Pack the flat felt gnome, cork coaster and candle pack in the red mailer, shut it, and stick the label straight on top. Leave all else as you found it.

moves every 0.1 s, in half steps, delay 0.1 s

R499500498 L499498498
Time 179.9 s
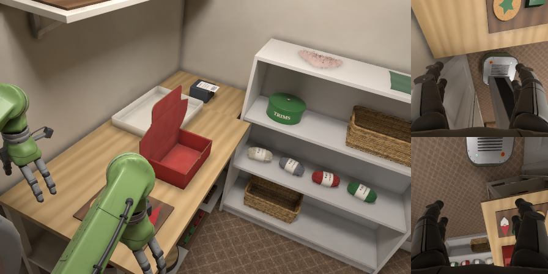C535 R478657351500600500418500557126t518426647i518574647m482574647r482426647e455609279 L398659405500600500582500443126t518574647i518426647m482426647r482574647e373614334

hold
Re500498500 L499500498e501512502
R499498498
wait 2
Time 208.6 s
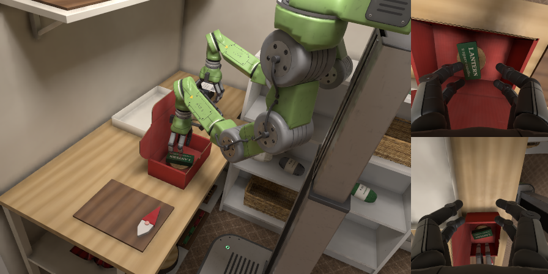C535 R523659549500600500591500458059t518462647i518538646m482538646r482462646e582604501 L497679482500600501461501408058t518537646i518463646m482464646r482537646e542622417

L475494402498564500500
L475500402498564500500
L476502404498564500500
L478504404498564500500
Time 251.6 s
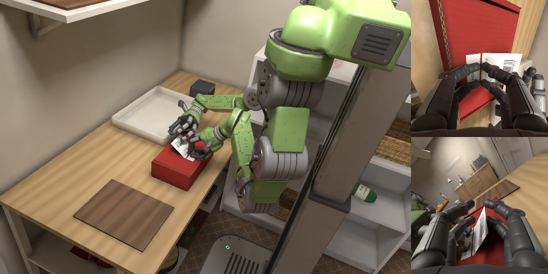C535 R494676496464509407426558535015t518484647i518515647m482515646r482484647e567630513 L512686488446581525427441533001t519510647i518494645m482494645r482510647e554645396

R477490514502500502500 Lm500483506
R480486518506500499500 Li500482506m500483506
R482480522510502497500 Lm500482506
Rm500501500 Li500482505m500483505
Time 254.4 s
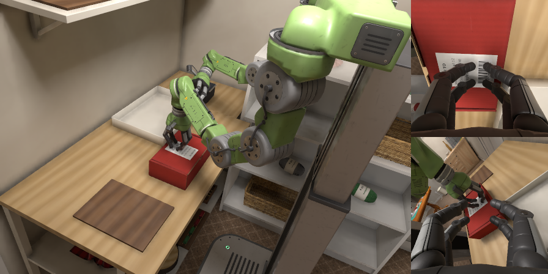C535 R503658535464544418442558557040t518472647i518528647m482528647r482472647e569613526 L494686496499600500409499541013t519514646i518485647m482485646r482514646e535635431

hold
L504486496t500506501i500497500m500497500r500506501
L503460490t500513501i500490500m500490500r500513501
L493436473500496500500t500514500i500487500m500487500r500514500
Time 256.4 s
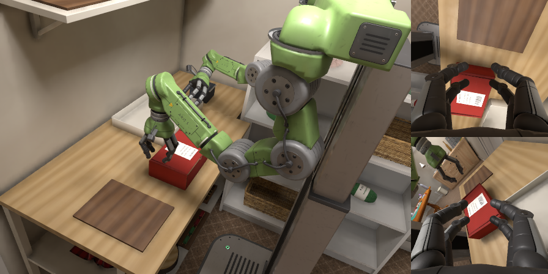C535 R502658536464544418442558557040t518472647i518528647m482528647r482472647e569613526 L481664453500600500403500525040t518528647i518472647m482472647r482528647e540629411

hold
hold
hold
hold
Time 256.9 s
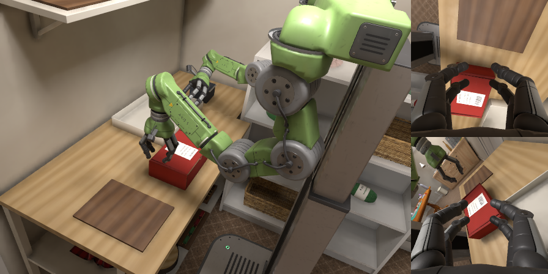C535 R502658536464544418442558557040t518472647i518528647m482528647r482472647e569613526 L481665453500600500403500525040t518528647i518472647m482472647r482528647e540629411

done
